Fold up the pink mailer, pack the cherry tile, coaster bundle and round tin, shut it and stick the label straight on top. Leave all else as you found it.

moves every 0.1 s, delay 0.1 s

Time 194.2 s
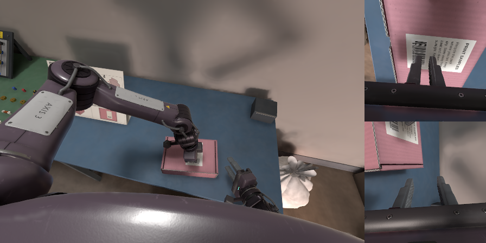C557 R546660305474540588504409542040e620586227 L514675314521598498509500600012e437566317 E507557

L499511497
L499507500
hold
hold
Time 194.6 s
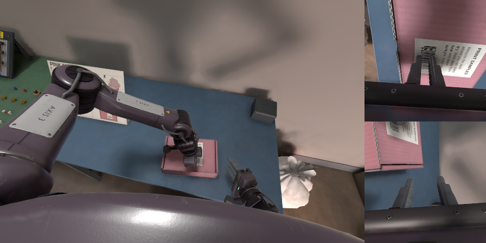C557 R547660305474540588504409542040e620586228 L514678313521598498509500600012e438568317 E507557

R499500500
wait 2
L493485499500500500540e491489502
L486467499501500499540e480477503
L474464503502500498540e467473500
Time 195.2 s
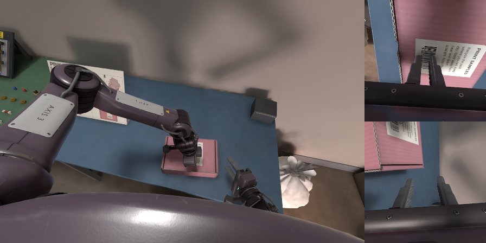C557 R546660305474540588504409542040e620586228 L512673312521598499509499600012e433562317 E507557

L461471505502500498540e458477494
L456475506502500498540e452478489
L456476507502500498533e453480484
L458476507502500498500e453480480
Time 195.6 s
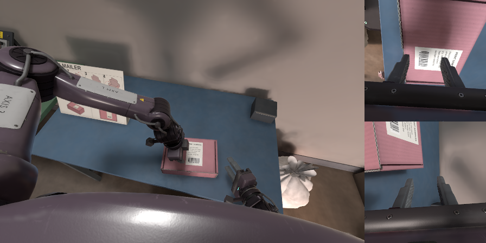C557 R546660305474540588504409542040e620586228 L496661315524597502509496600068e413552313 E507557

L462478506502500498500e457484477
L477487503502500498500e474490484
L492496500e492496495
Le500499501
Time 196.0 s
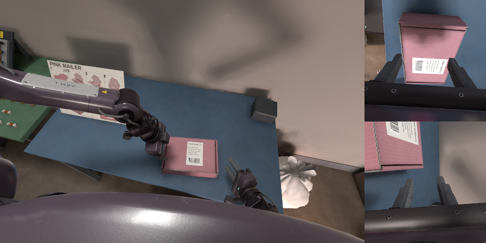C557 R547660305474540588504409542040e621586228 L483653317528596505509492599080e401547306 E507557

hold
hold
hold
hold
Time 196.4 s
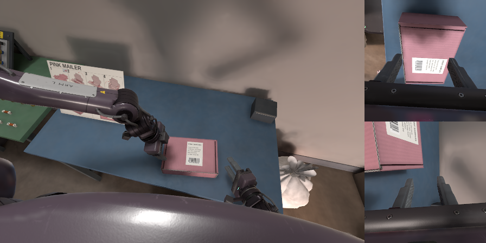C557 R546660305474540588504409542040e620586227 L483653317527596505508492599080e400547306 E507557

hold
L499500499
hold
hold
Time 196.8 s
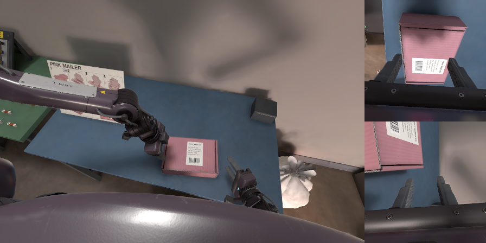C557 R546660305474540588504409542040e620586228 L483653317527596505509492599080e400547306 E507557

L499499499
hold
hold
hold
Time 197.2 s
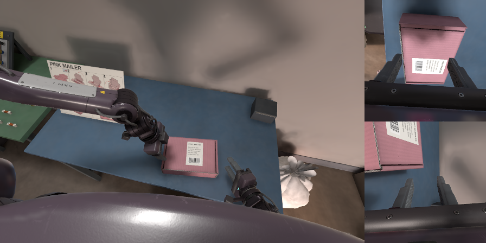C557 R546660305474540588504409542040e620586228 L483653317527596505509492599080e400547306 E507557

hold
hold
hold
hold
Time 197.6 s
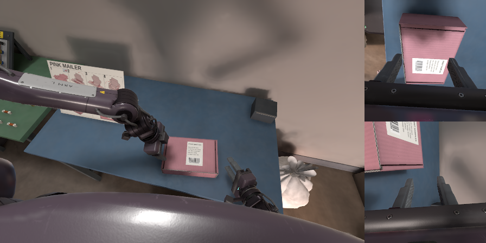C557 R546660305474540588504409542040e620586228 L483653317527596505509492599080e400547306 E507557

done
